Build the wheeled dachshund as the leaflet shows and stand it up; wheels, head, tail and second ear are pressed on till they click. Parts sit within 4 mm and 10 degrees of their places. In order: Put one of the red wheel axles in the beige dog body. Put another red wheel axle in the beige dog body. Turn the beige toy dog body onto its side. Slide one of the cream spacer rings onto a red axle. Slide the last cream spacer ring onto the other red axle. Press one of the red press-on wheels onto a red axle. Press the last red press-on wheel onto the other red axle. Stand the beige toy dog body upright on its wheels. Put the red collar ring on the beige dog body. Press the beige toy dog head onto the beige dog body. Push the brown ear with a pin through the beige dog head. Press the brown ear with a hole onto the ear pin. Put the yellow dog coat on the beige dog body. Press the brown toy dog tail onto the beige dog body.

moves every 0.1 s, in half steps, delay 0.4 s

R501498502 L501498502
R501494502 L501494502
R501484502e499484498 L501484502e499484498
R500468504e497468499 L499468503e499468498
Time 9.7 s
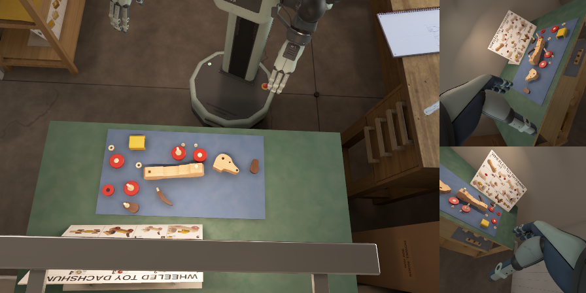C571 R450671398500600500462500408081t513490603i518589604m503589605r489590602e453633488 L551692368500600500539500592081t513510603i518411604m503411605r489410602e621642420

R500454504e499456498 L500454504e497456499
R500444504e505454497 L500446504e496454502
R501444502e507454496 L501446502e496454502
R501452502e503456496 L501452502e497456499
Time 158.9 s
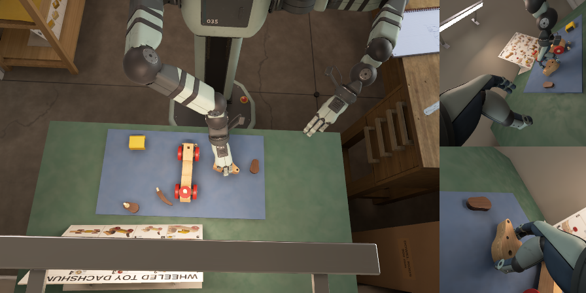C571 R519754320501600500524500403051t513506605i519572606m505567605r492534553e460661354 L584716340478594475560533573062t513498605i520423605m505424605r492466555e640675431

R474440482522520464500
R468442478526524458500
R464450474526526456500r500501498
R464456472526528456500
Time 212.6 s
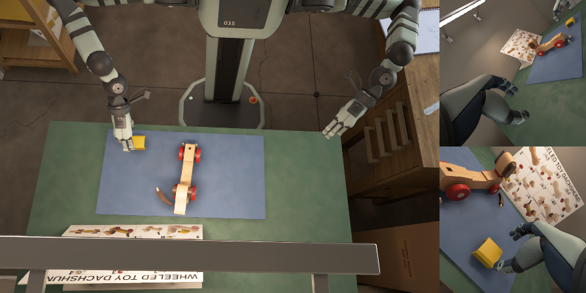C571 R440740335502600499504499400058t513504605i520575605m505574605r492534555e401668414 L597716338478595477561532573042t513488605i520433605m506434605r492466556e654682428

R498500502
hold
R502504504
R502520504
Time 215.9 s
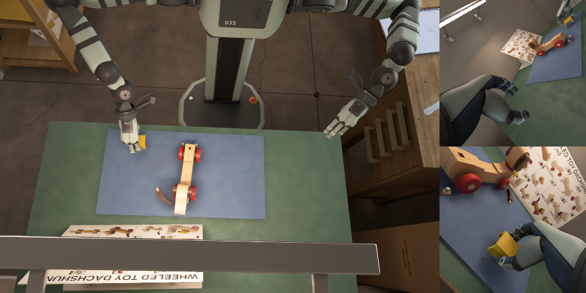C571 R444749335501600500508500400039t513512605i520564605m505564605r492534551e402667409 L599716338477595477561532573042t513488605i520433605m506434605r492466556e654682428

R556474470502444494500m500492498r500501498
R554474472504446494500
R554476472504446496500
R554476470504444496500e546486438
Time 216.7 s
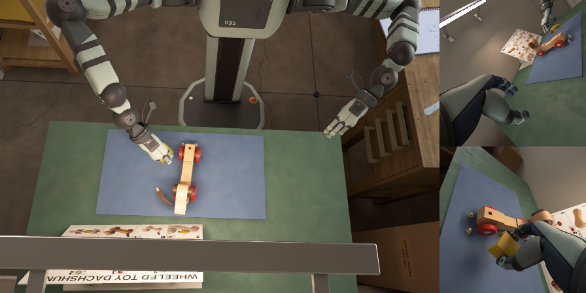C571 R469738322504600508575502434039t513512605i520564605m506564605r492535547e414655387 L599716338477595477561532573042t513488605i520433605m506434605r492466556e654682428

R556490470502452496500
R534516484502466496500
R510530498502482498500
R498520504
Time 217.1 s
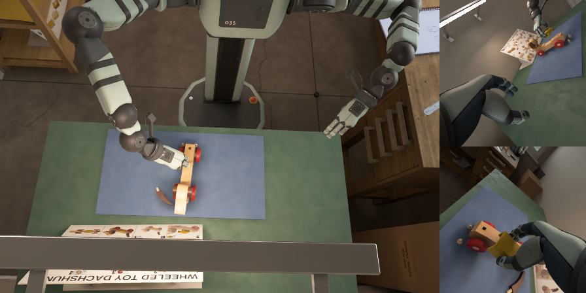C571 R481733315503599512595501470039t513512605i520564605m506564605r491536546e426652373 L599716338477595477561532573042t513488605i520433605m506434605r492466556e654682428

R496504504
R498498502498500500500
hold
hold
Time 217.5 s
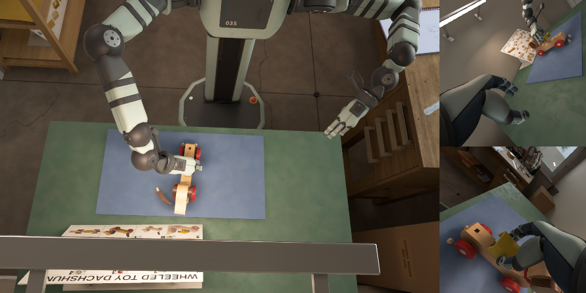C571 R487737312502599515600499491039t513512605i520564605m506564605r491536546e439655364 L599716338477595477560532573042t513488605i520433605m506434605r492466556e654682428

R498502502
R500506502502500500500
R502508502504498500500
R502510502504496500500
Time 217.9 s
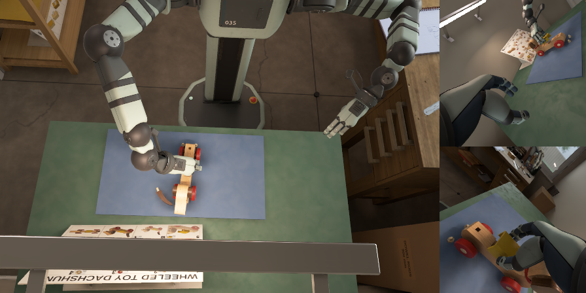C571 R487737312502599514600499491039t513512605i520564605m506564605r491536546e439655364 L599716338477595477560532573042t513488605i520433605m506434605r492466556e654682428

R502510502
R502510502502498502500
R500510500t502516498
R498512502
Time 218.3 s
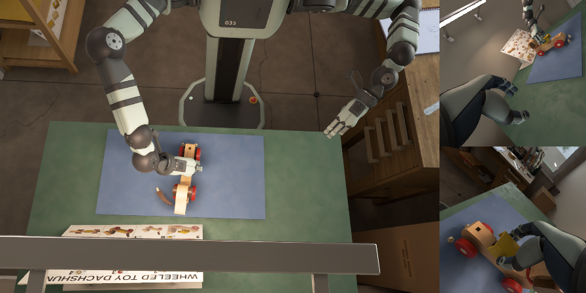C571 R488738312502599516600500492039t513512605i520564605m506564605r491536546e440656363 L599716338477595477560532573042t513488605i520433605m506434605r492466556e654682428

R498512504
R498510502
R498510502
R498510502
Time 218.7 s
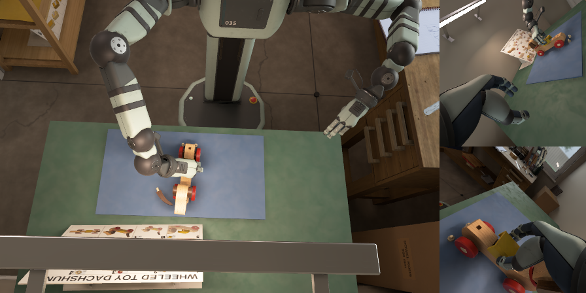C571 R488741311500599517600501493039t513512605i520564605m506564605r491536546e442657361 L599716338477595477560532573042t513488605i520433605m506434605r492466556e654682428

R498512502
R498510500
R498508498
R498506496496500500500
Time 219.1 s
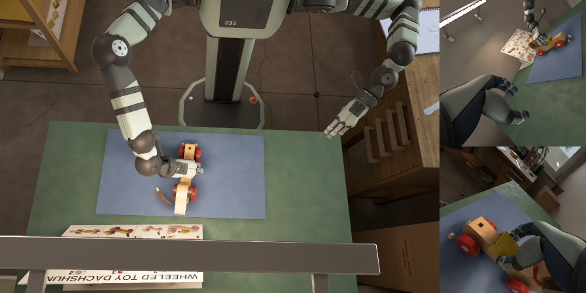C571 R488743312501599517600501493039t514512605i520564605m506564605r491536546e442659361 L599716338477595477560532573042t513488605i520433605m506434605r492466556e654682428

R498508500484500500500
R498510504474500502500
R498504506480500502500
R498500504
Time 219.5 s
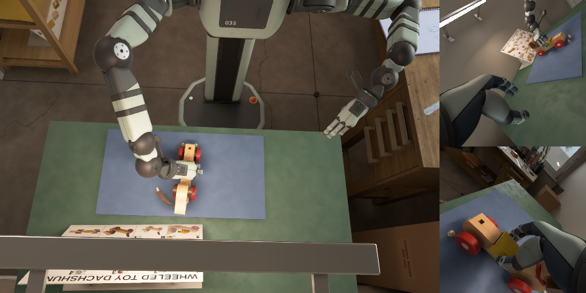C571 R488745311501599517600501493039t514512605i520564605m506564605r491536546e443661360 L599716338477595477560532573042t513488605i520433605m506434605r492466556e654682428

R498500500498500500500
R500502500
Rt500515497m499493499
hold
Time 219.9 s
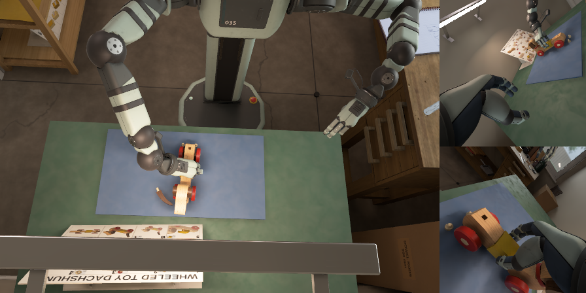C571 R488747311499600504600501493039t514512605i520564605m506564605r491536546e439659362 L599716339477595477561532573042t513488605i520433605m506434605r492466556e654682428

hold
Rt500507499i499497499m500497499
R498500502t500500501i501500500m501500500
Rt500499500i500501500m501501500
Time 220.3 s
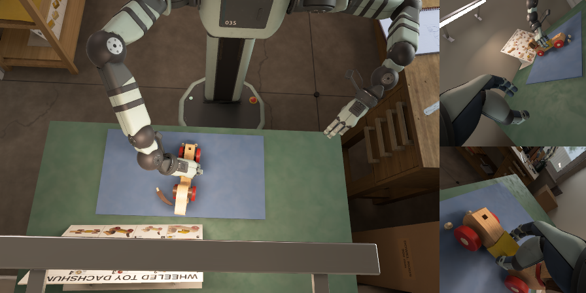C571 R488747311499600503600501493039t514512605i520564605m505564605r491536546e439659362 L599716338477595477560532573042t513488605i520433605m506434605r492466556e654682428

Ri500501500m500501500
Rt500499500i500501500m500501500
Ri500502500m500502500
Rt500495500i500505500m500505500r500500501
Rt500493500i500508500m500508500r500499504
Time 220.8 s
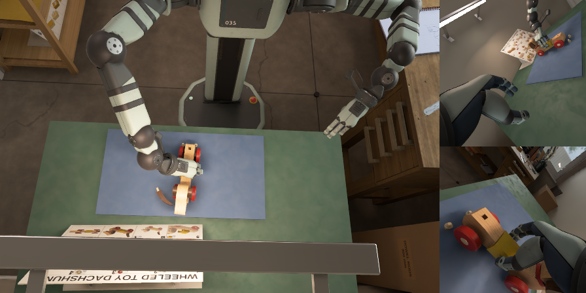C571 R488747310499600503600501493042t514510605i521565605m506565605r491536546e439659363 L599716338477595477560532573042t513488605i520433605m506434605r492466556e654682428

Rt499495500m500507500r500499505
hold
Ri499502500r501499504
Rr501499504
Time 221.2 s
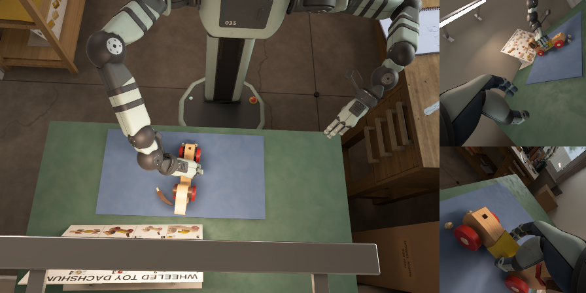C571 R488747311499600504600501493048t514508605i521569605m506568605r491536547e439659363 L599716338477595477560532573042t513488605i520433605m506434605r492466556e654682428

hold
hold
Rr500500501
hold
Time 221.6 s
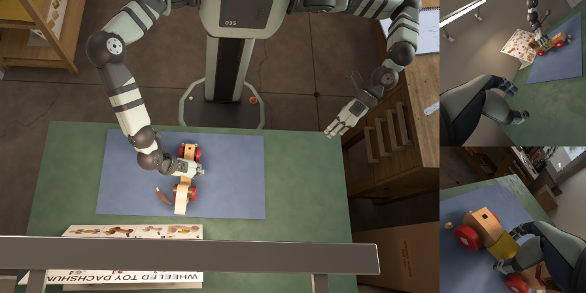C571 R488747311499600504600501493058t513504605i520574605m506574605r491535552e439659363 L599716338477595477560532573042t513488605i520433605m506434605r492466556e654682428

R500486502
R500468502
R496456504498494498500
R490456508496486498500
R486466512492474496500
R484476512488460494500
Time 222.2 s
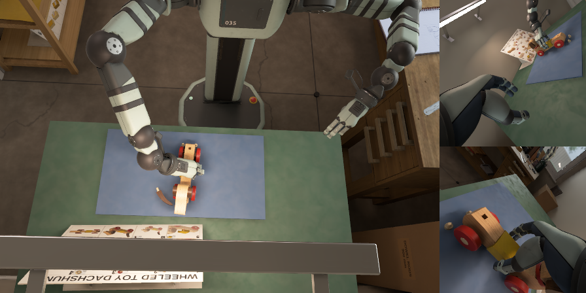C571 R488746311499600504600501493058t513504605i520575605m506574605r492534555e439659363 L599716338477595477560532573042t513488605i520433605m506434605r492466556e654682428

R484484512486452494500
R484488512484450494500
R484488514486452494500
R482488512486452494500
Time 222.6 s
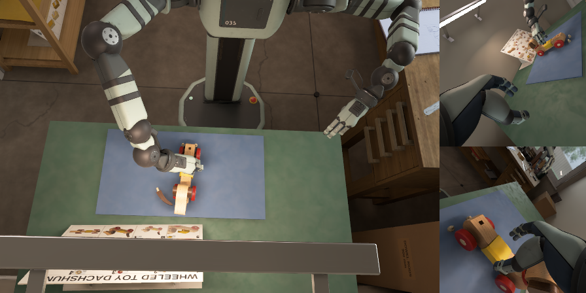C571 R486738311501600500600499503058t513504605i520575605m506574605r492534555e438653365 L599716338477595477560532573042t513488605i520433605m506434605r492466556e654682428

R482488512486450494500
R482488514486452496500
R486488510490464496500
hold
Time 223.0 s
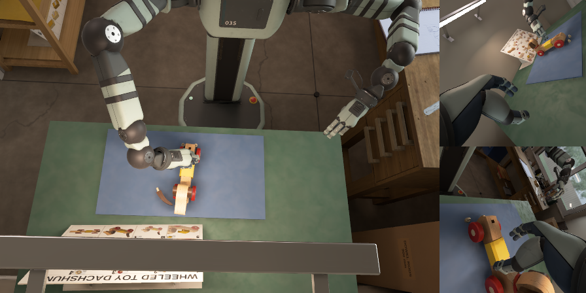C571 R484735313507599491593497537058t513504605i520575605m506574605r492534555e440650365 L599716338477595477560532573042t513488605i520433605m506434605r492466556e654682428

R496498504500496500500
hold
hold
B503496500
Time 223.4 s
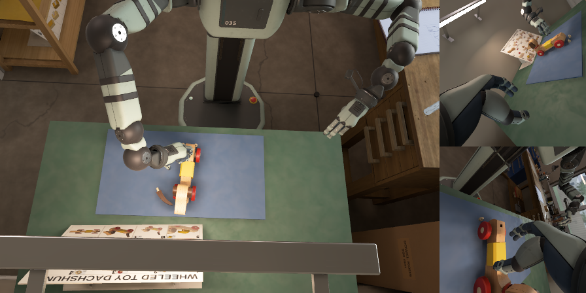C571 R481733315514598485576499565058t513504605i520575605m506574605r492534555e443647364 L599716338477595477560532573042t513488605i520433605m506434605r492466556e654682428

B510485500
B519473500
B524465500
B523468499
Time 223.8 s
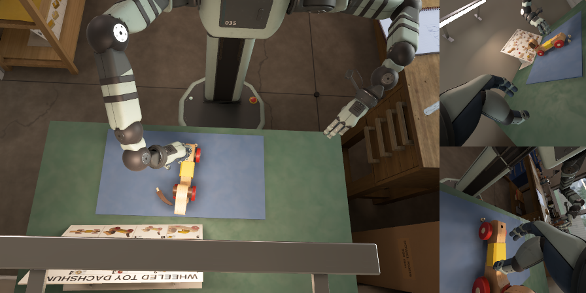C571 R480733315515598485575499566058t513504605i520575605m506574605r492534555e443647364 L599716338477595477560532573042t513488605i520433605m506434605r492466556e654682428

B515478499
hold
hold
hold
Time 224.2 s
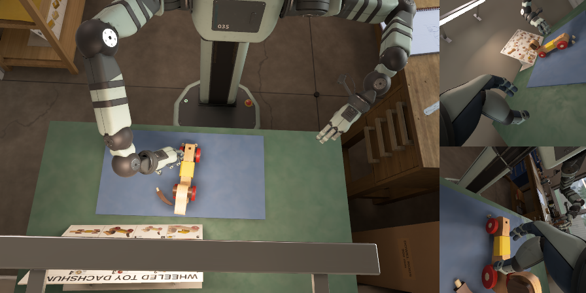C571 R471732309514598485575499566058t513504605i520575605m506574605r492534555e434648357 L590716332477595477560533573042t513488605i520433605m506434605r492466556e644682421

hold
hold
hold
hold
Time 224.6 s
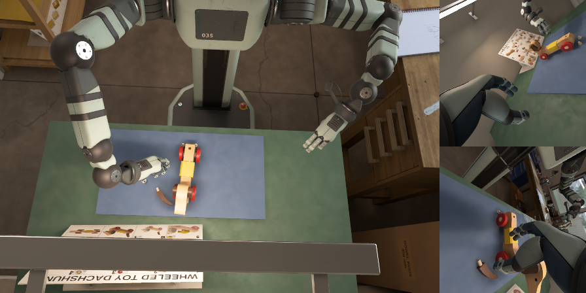C571 R464733305515598485575498566058t513504605i520575605m506574605r492534555e428647354 L583716328478595477561532573042t513488605i520433605m506434605r492466556e638683418

hold
hold
hold
R498510488t500499500i500499500m500499500
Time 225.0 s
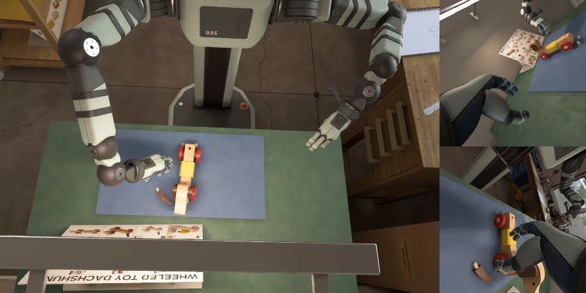C571 R465733305515598485575499566058t513504605i520575605m506574605r492534555e428648354 L584716328477595477561532573042t513488605i520433605m506434605r492466556e639682417

R498524474t500502500i500496500m500495500
R498538460t500506500i500492500m500492500
R500544452t500510500i500490500m500490500
R500550454t500509500i500495500m500495500
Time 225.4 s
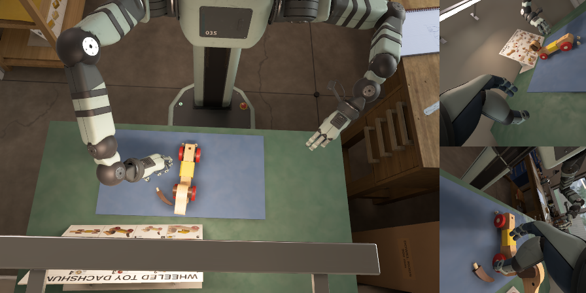C571 R466732305514598485575499566058t513504605i520575605m506574605r492534555e428647354 L584716328477595477561532573042t513488605i520433605m506434605r492466556e639682418

R500550464498500500500t500508500i500495500m500496500
R498546480t500501500m500497500
R498536494t500505499i500494499m499494499r500500499
R498520502t499501500i500499500m500499500r500500501
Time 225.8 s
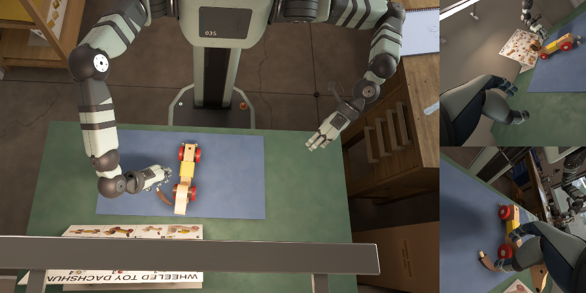C571 R465740297515598486575498566046t513508605i520568605m506567605r492534555e433657349 L584716328477595477561532573042t513488605i520433605m506434605r492466556e639682418

Rm500501500
Rr500500501
hold
hold
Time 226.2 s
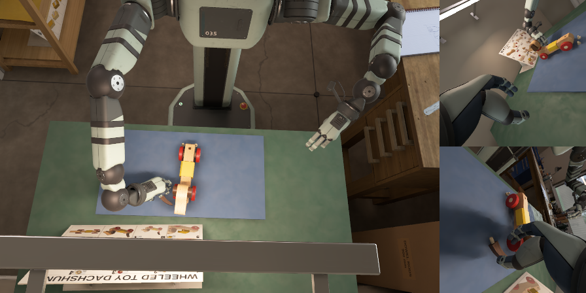C571 R466749292515598485575499566035t513514605i520562605m506562605r492534555e438670346 L584716328477595477561532573042t513488605i520433605m506434605r492466556e639682418

hold
hold
R496500504
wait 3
R502512504500500502500
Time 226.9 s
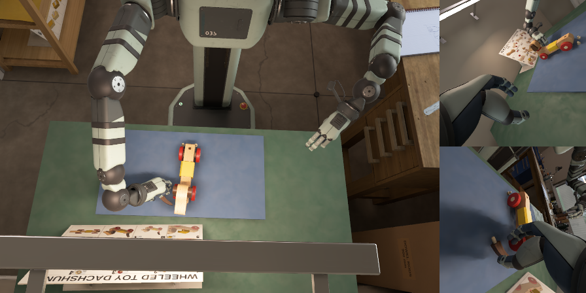C571 R465750292515598485575499566035t512515605i520562605m505563605r492534556e438671346 L584716328477595477561532573042t513488605i520433605m506434605r492466556e639682418

R504524506500502502500
R502530506
R500526504
hold
hold
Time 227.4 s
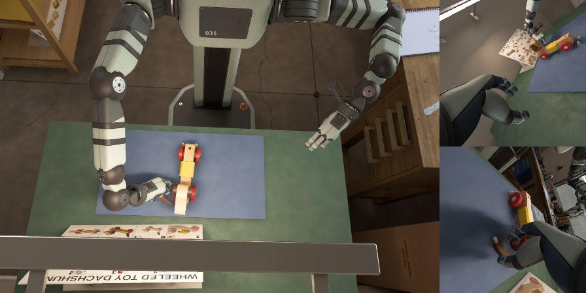C571 R466752292514598485575499566035t512515605i520562605m505563605r492534556e438671346 L584716328477595477561532573042t513488605i520433605m506434605r492466556e639682418

hold
R498500502t500506500i500496500m500496500
Rt500507500i500495500m500495500
Rt500507500i500495500m500495500
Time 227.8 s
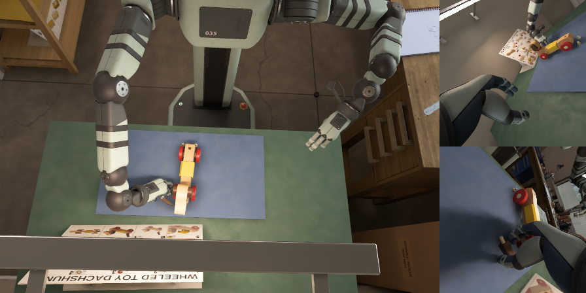C571 R466756292514598485576499565035t512515605i520562605m505563605r492534556e439675346 L584716328477595477561532573042t513488605i520433605m506434605r492466556e639682418

Rt500506500i500494500m500495500
Rt500506500i500494500m500495500
Rt500506500i500494500m500495500
Rt500506500i500494500m500495500
Rt500507500i500493500m500495500
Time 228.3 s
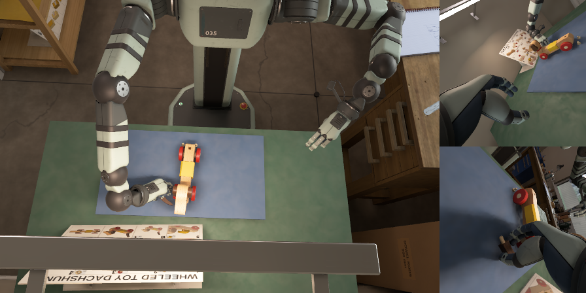C571 R466756292514598485576499565025t512521605i520559605m505558605r492534556e439675346 L584716328477595477561532573042t513488605i520433605m506434605r492466556e639682418

Rt500503499i500497499m500499499
Rt501509497i500496498m500497498r500500499
Rt502515494i499494497m499495497r500500497
R498500504t502517494i499492497m499493497
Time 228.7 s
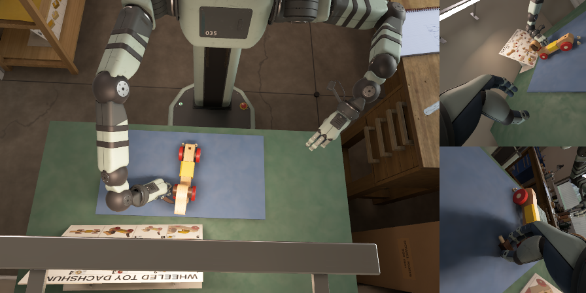C571 R466756292514598485576499565014t512527605i520554606m506553606r492534556e439675346 L584716328477595477561532573042t513488605i520433605m506434605r492466556e639682418

R496490504
R494476504r500500498
R478470508500496500500r500500498
R452480514500490500500r500500498
